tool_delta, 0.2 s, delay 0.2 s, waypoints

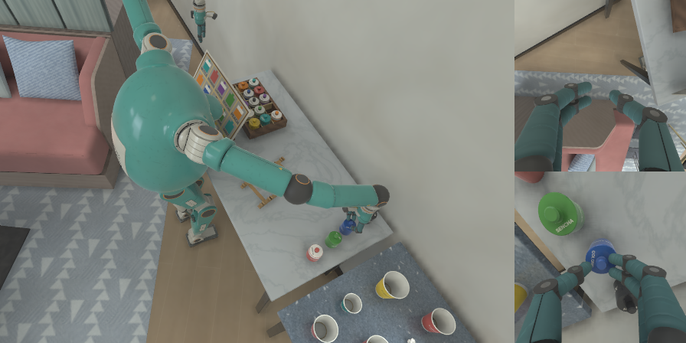R 483 1108 463, -1 100 -1, -1 1 100, 24, tips 0 -21 145, 12 20 146, -12 20 146. L -197 998 1407, -1 100 0, 1 0 -100, 25, tips 0 22 146, 12 -20 147, -12 -20 147. Base. Camera 1970, 8 85 52, 100 -9 0

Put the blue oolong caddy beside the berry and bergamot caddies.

R500501506500500500487t500507500i500493500m500493500 L500501500500500501501t500501500i500499500m500500500 B500501500
